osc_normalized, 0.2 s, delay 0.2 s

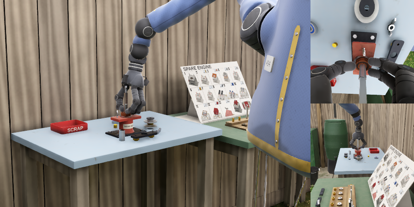R 393 -837 886, 23 13 -96, -44 90 1, 29, tips 0 -27 159, 15 23 160, -15 26 160. Base. Camera 773 1176 1322, -24 -95 -19, -97 24 1

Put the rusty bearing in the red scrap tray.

[0.000, 0.000, 0.005, 0.000, 0.000, 0.000, 0.81, 0.000, 0.000, 0.000, 0.000, 0.000, 0.000, 0.000, 0.000, 0.000, 0.000, 0.000, 0.000]
